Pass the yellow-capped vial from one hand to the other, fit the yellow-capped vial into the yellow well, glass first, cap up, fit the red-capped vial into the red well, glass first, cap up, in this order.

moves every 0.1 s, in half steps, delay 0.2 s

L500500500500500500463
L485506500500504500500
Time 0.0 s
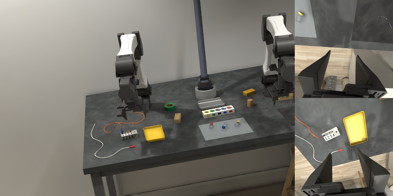C524 R460705667500600503600500493075 L608704656500600502600500493075

L460516499500510500500
L433526501500516500500
L413534507498520499500
L404538514498522499500
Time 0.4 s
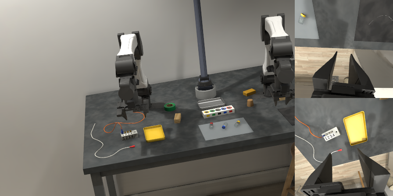C524 R460705667500600503600500493075 L603705656500600502599501489038

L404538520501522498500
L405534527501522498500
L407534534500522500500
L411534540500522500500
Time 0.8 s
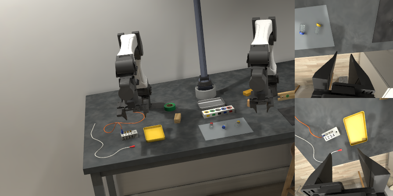C524 R460705667500600503600500493075 L581713660500600501596500472038

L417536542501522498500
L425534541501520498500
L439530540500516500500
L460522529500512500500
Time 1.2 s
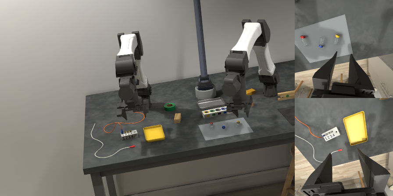C524 R460705667500600503600500493075 L566718666500600500591500459038

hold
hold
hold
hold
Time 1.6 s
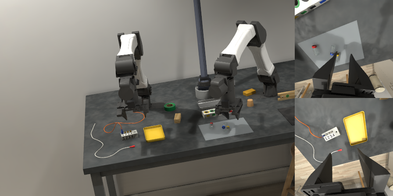C524 R460705667500600503600500493075 L559721671499600500588501453038

L480502479501496498500
L462502459
L452504448498494499500
L456506459500494500500
L469506475500496500500
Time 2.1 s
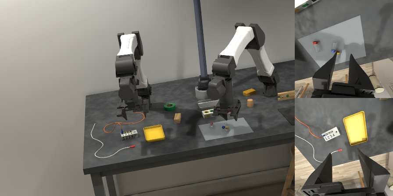C524 R460705667500600503600500493075 L555722666500600500589500455038

hold
hold
hold
hold
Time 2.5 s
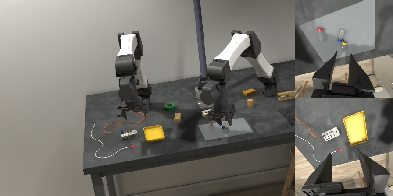C524 R460705667500600503600500493075 L550722662500600500590500457038

L497520503501508498500
L493538506501516498500
L495546507
L498542506501506498500
L499526502
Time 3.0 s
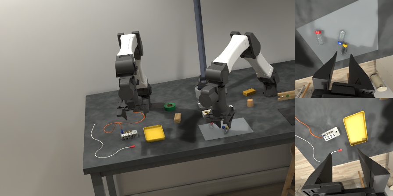C524 R460705667500600503600500493075 L549727662500600500587500451038

hold
hold
L500504500500502500473
hold
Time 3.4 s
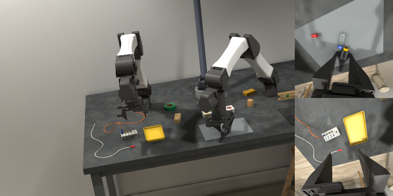C524 R460705667500600503600500493075 L549730662500600500587500450038

hold
hold
hold
hold
R526488506490504504460 L497470503502498501500
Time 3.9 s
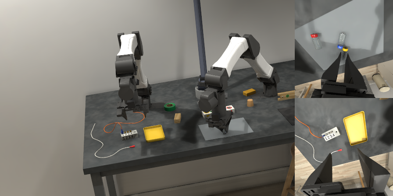C524 R460705667500600503600500493075 L549730662500600500586500450015

R554478515478510506460 L489436506505494504500
R577468524467514508460 L458422520511478515500
R584464531459518505481 L427428538520460525500
R587470541455520499500 L407440545529446529500
R586476549454522492500 L399448548538442530500
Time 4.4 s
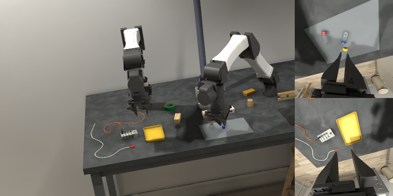C524 R469702669497599490599502487033 L545720664495600503590506456015

R586480555451522483500 L398458550545442527500
R581484556452522474500 L407468549549444524500
R575488560452522464500 L411478546553446519500
R571494560455522456500 L421486542556452516500
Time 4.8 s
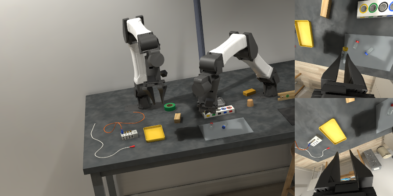C524 R487696678498591459596490474032 L526709673471594520595530497015

R563502557460520450500 L435490532551462512500
R556510544468514451500 L456492524541472505500
R541520516478508463500 L475496514525484503500
R526526489490504481500
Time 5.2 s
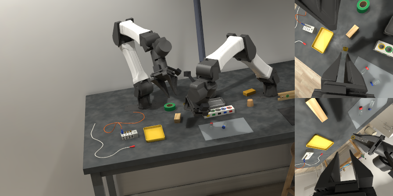C524 R502694689514572432583454469032 L511706681451578539585534540015

R514520482497502492500
hold
L497500503
hold
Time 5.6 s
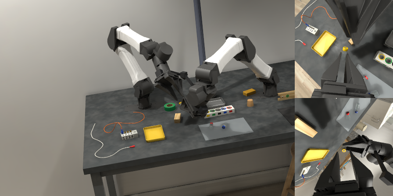C524 R508698690523562425573438471032 L508705682447574543582530549015

hold
hold
R500502500
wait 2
R496508488503502488500
R494514476504504478500
R497518471504504480500
R504518474
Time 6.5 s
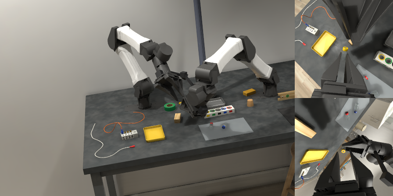C524 R508698688526561425569434470032 L508705682447574543582530549015

R505512483500500496500
R500506494501500498500
hold
hold
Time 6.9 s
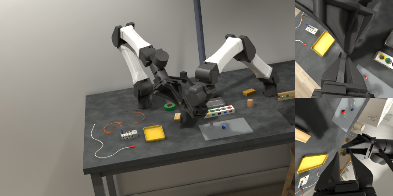C524 R508701684529559425564430469032 L508705683447574543582530549015

R500502500500500500476
hold
hold
hold
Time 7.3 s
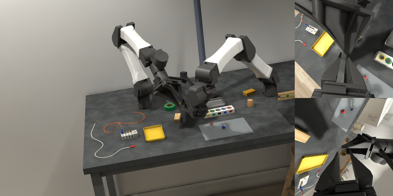C524 R508701684529559425564430469013 L508705682447574543582530549015

R500502500
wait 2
L499500502502500501517
hold
L496500505
hold
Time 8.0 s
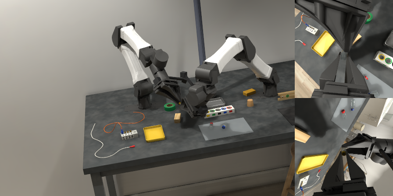C524 R508701684529559425564430469012 L508705682447573543582530549030

L509498488498500499500
L525492465497498497500
L540472469488498491500
L557444492474494483500
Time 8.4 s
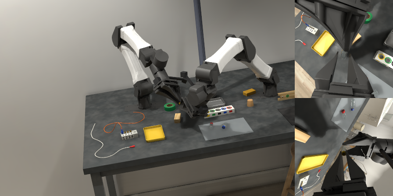C524 R508701684529559425564430469012 L509705681448574542582530549032

L568422525465492480500
L577408535461488480500
R516504504509496504500 L578414542458486481500
R541506512529488509500 L584428548460484482500
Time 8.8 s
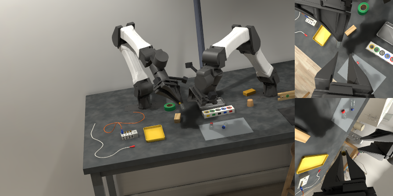C524 R508701684529559425564430469012 L520694681455585527583529547032

R565506521545482516500 L591444553462482483500
R580506532556478522500 L599454550461480484500
R584512544559478530500 L603462545460478486500
R584520555561478535500 L608468543459476490500
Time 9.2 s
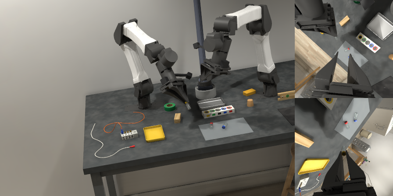C524 R517702687530576443572443461012 L537680690464593496581533548032

R577526565560480539500 L609478541458474492500
R570532573558482543500 L614488537457472494500
R554538564548486536500 L611498529460472497500
R531546542530492523500 L601506521465474501500
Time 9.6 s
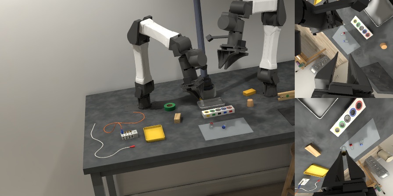C524 R534706697514597482588479456012 L558674698473589464575543550032

R513540522513496511500 L574510514474480500500
R505522509 L538508508
L510504502496496500500
R501504503502500501500
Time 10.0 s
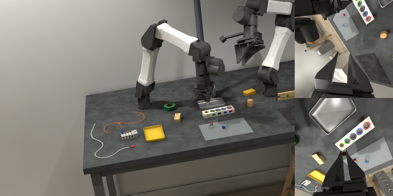C524 R539713704500600500591499459012 L576675702481579442568554551032

hold
hold
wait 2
R491506501
R482508502502502501500
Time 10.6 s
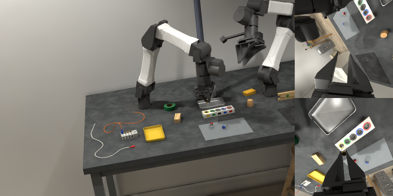C524 R539713704500600500591500459012 L576674702480578441567555551032

R485510505
R493506502
R498506499
R498506499
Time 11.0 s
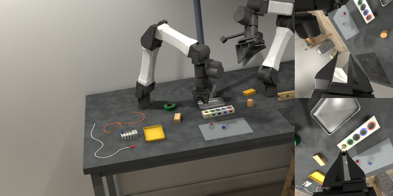C524 R537716705499600501591501459012 L576674702480578441567555551032

R498504499
R500502500
R500500500
hold
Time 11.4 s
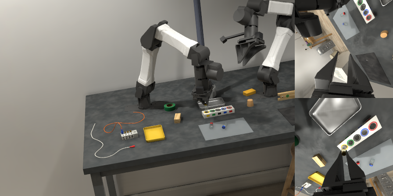C524 R537717705499600501591501459012 L576674702480578441567555551032

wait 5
R501500496498502499500
R502504494
R501504492
R500506496
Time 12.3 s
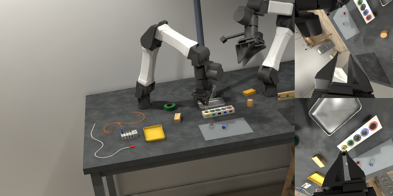C524 R537718705500600500591501458012 L576674702480578441567555551032

R499512497
R498518499
R498526499
R499530497
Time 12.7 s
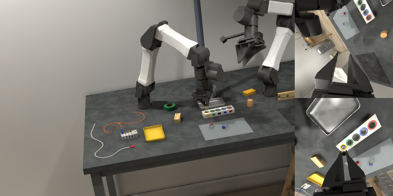C524 R537719704501600500591499458012 L576674702480578441567555551032

R499526497
R499518497
hold
hold
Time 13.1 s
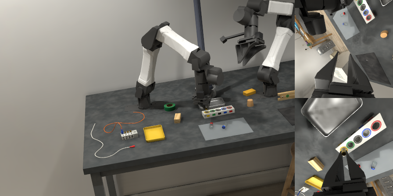C524 R537722704500600500591500458012 L576674702480578441567555551032

R499514497
hold
hold
R499514497500500500510
R499514497500500500509
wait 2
R501492498500500500517
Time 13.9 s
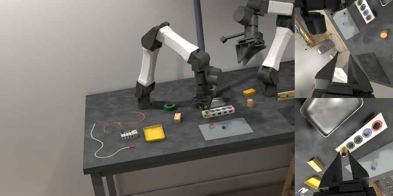C524 R537723704500600500591500458021 L576674702480578441567555551032

R503464497
R505444476500496500500
R510442444498486499500
R513462419498478499500
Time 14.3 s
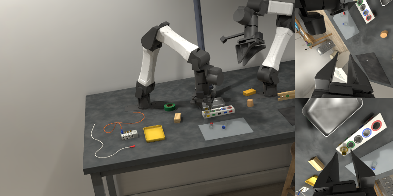C524 R537721705500600501591501458038 L576674702480578441567555551032

R511488403500474500500
R501510399502472501500
R490522401501472503500
R485534419501478503500
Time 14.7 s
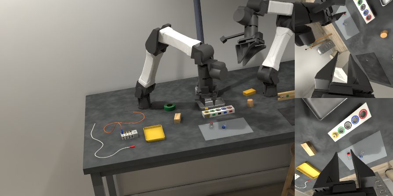C524 R540713687501600500596499473038 L576674702480578441567555551032

R488546450502486501500
R491544479
hold
R499510497
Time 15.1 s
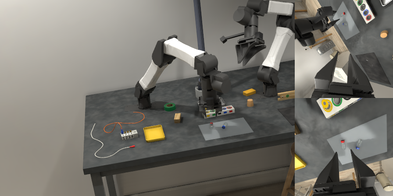C524 R538720674500600500599500486038 L576674702480578441567555551032

hold
hold
hold
R500526500
R502546501
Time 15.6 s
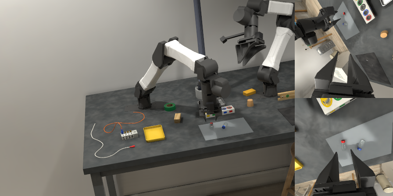C524 R537721673501600500599499486038 L576674702480578441567555551032

R499552502
R499542502500500500500
R500526500
hold
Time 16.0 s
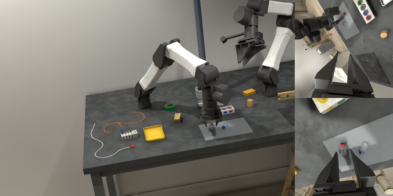C524 R538729674500600500599500486038 L576674702480578441567555551032

R500506500502500501473
hold
hold
R502506501
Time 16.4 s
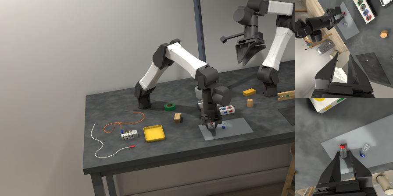C524 R538730674500600500599500486019 L576674702480578441567555551032

hold
R500508500500500500495
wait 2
R501480503
R504452506503502497500 L498504499
R515438527519512486500 L484508498501506498500
R529438552533520472500 L464514499501512498500
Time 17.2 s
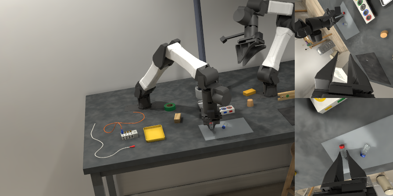C524 R538729674500600500599500486015 L576674702480578441567555551032

R534444561544528466500 L445520502499516502500
R534450556546532465500 L434530504500520500500
R531454553548534465500 L426538507501522498500
R526450549550532466500 L427540510500520500500
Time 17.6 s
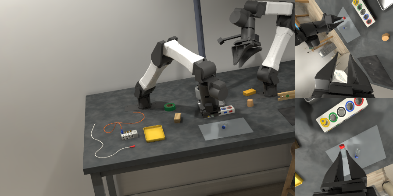C524 R543717684519595523595488471015 L568677702475578443571555545032

R524444542549532468500 L437544507500518500500
R522442532549530470500 L451544500500514500500
R516446524542526476500 L467540491
R510456513532520480500 L482532486
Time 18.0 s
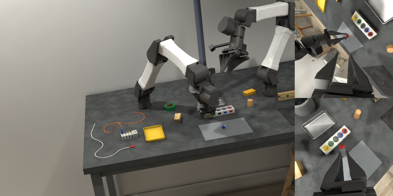C524 R548708693546576546582483445015 L555685704468578447576555535032

R504470506518512488500 L488520491
L495510496
hold
hold
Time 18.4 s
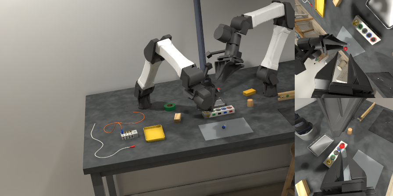C524 R550701696559561553573486434015 L552690702467578447577555534032

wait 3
L494520493497504497500
L487534489496504494500
L490538483
L493528480497498497500
